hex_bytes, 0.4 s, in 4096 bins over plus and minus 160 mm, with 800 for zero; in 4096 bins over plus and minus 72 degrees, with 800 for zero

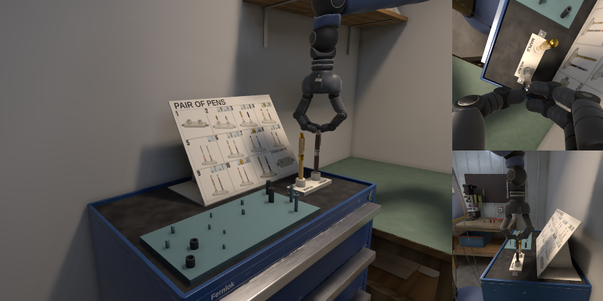R 275 149 849, 0 100 1, -89 0 46, 2, tips 0 -14 158, 15 13 161, -15 8 159. Base. Camera 312, -1 23 97, 100 2 0

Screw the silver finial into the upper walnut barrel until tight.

80C7C97FF806802B00FFF8007EC81680081A811800800800800800800
